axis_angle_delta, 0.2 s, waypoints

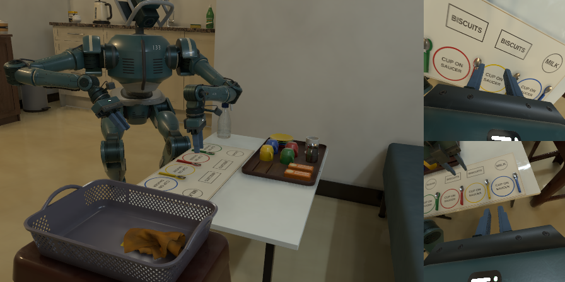R 467 -116 176, 45 55 -71, 77 -64 0, 17. L 522 153 98, 7 10 -99, 86 -51 1, 43. Base. Camera 1752 -201 543, -90 30 -31, 30 95 4

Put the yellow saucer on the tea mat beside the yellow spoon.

right position: 0.0 0.1 0.0
left position: -3.4 11.0 1.8; rotation: -0.12 0.05 0.99 10.4; gripper: 9.6
base: 0.0 0.0 0.0
